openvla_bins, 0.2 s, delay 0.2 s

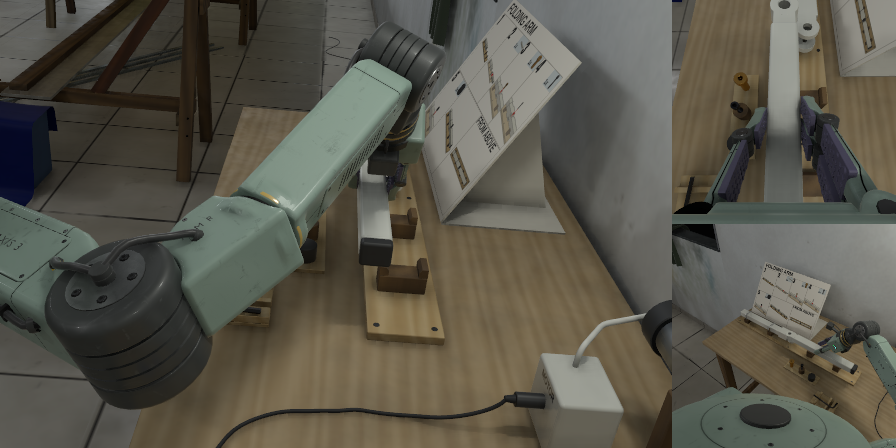R 48 -59 951, -6 38 92, 100 9 3, 35. Base. Camera 513, 9 -88 -47

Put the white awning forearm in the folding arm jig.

134 143 128 127 127 127 0 128 128 128
